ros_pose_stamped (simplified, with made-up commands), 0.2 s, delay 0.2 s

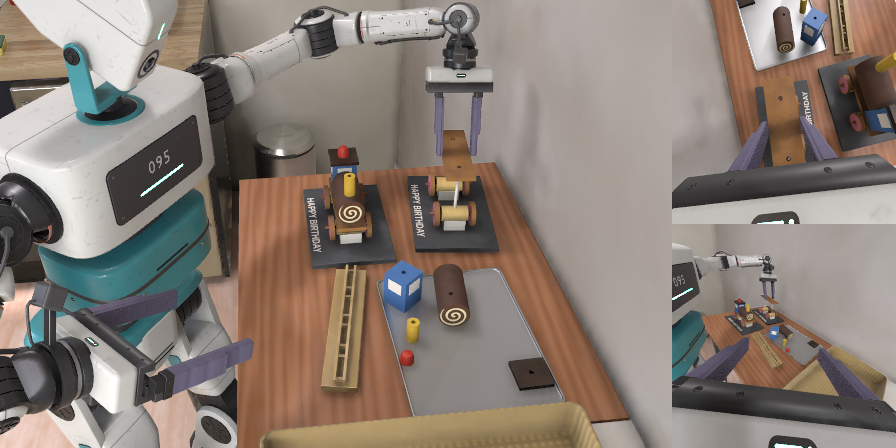R 400 -222 319, 21 91 -35, 98 -21 4, 128. L 434 543 165, 16 -30 -94, -88 -48 0, 57. Base. Camera 846 -671 929, -40 69 -60, 87 49 -2
right_pose: {position: {x: 0.4001, y: -0.2217, z: 0.3192}, orientation: {x: -0.631, y: -0.524, z: -0.455, w: 0.346}}
right_gripper: {position: 0.1280}
left_pose: {position: {x: 0.4343, y: 0.5432, z: 0.1651}, orientation: {x: 0.846, y: -0.504, z: 0.149, w: 0.090}}
left_gripper: {position: 0.0575}
base: {forward: 0.0000, left: 0.0000, turn_left: 0.000}

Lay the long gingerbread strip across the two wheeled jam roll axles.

left_pose: {position: {x: 0.4343, y: 0.5433, z: 0.1272}, orientation: {x: 0.846, y: -0.504, z: 0.149, w: 0.089}}
left_gripper: {position: 0.0556}
